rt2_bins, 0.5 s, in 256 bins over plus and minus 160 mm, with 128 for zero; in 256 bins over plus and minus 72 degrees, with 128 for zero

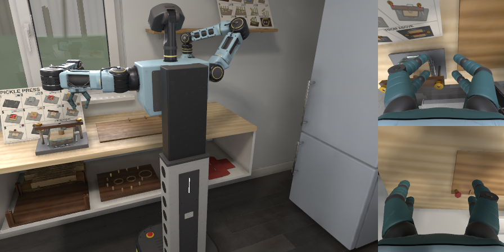R 350 -222 316, 0 0 -100, 0 100 0, 112, tips 19 -66 131, 19 66 131, -19 66 131, -19 -66 131. L 442 395 180, 0 1 -100, -16 -99 0, 45, tips 19 31 131, 19 -31 131, -19 -31 131, -19 31 131. Base. Camera -1118 452 656, 84 -39 -38, -42 -91 1

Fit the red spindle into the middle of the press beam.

0 128 127 128 128 128 128 0 128 128 128 128 128 128 128 128 128 128 128 128 128 127 128 128 128 128 150 128 128 128 128 128 128 128 128 128 128 128 128 123 68 114
